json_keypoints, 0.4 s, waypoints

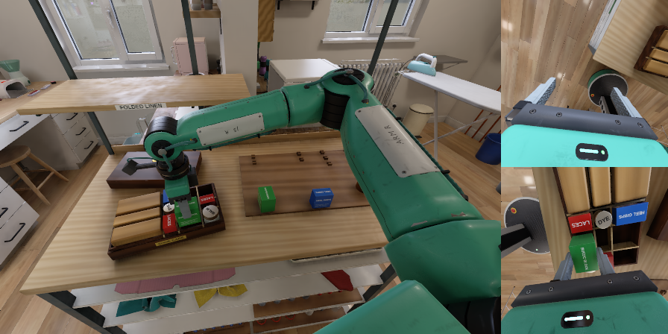R 534 -12 110, -1 -1 -100, 100 -8 -1, 44. L 513 439 267, 0 0 -100, 0 -100 0, 110. Base. Head -23 39. Camera 135 -31 540, 71 -30 -63, -38 -92 0
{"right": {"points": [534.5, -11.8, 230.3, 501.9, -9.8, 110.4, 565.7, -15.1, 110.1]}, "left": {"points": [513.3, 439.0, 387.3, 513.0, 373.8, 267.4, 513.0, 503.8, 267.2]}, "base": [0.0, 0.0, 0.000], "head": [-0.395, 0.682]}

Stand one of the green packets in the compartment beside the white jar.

{"right": {"points": [534.1, -11.5, 225.4, 505.6, -9.9, 105.6, 561.4, -14.4, 105.3]}, "left": {"points": [512.9, 439.4, 387.2, 512.8, 374.3, 267.3, 512.7, 504.3, 267.2]}}
